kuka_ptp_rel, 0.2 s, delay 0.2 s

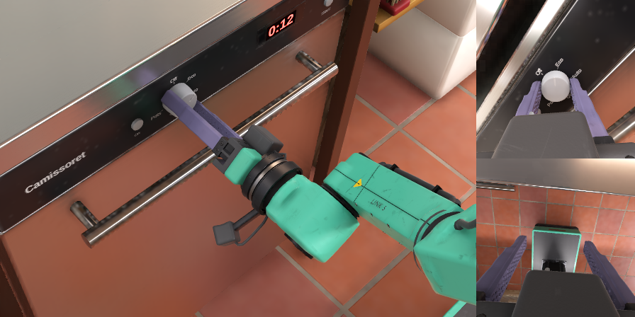R joints 111 7 -97 56 -70 98 -130, 464 37 980, 0 0 -100, 0 -100 0, 80. L joints 26 80 -68 99 105 44 -73, 551 430 807, 100 -1 0, 0 -68 -73, 39. Torso joints 652. Camera 98 801 1492, 41 -43 -81, -68 -73 4

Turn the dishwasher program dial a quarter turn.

L: PTP_REL {A1 0.05, A2 0.15, A3 0.03, A4 0.11, A5 0.14, A6 -0.26, A7 -14.61}
L: GRIP(28.9)
